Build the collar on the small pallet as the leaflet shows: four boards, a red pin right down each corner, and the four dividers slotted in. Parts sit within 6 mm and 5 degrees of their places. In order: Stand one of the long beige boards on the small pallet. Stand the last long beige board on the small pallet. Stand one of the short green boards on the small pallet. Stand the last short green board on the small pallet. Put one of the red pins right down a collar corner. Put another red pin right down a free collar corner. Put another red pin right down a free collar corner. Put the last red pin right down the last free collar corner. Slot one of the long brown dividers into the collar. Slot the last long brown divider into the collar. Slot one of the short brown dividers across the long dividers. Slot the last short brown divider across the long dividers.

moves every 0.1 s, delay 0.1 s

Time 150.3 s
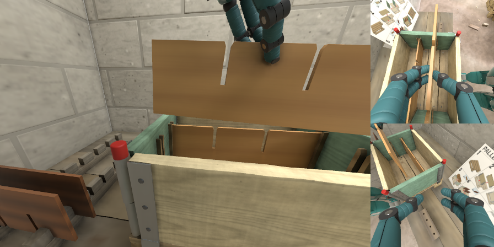C520 R614496294449575542563500577034t500474645i512525647m488525647e630439197 L530492300554584497487505401000t500507644i512490646m488490646e425452288 E503520

L500504496502500499500
L499507497
L501508499
L504510499t500472482m500526485
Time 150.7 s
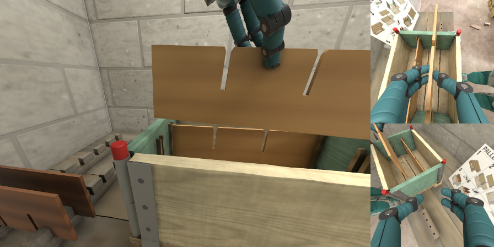C520 R614496294449575542563500577034t500474645i512525647m488525647e631439197 L530495299555584499487507401000t500507644i512490646m488490646e424453289 E503520

L506510499
L504510499
L501510500
L497510500500500498500e494504499
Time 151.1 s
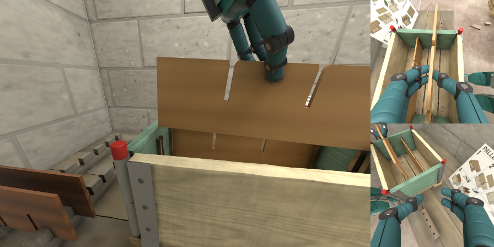C520 R614496294449575542563500577034t500474645i512525647m488525647e630439197 L531499299555584498487507401000t500507644i512490646m488490646e426456289 E503520

L495511500500500496500
L495512501500500496500
L496514501
L498516501500500499500
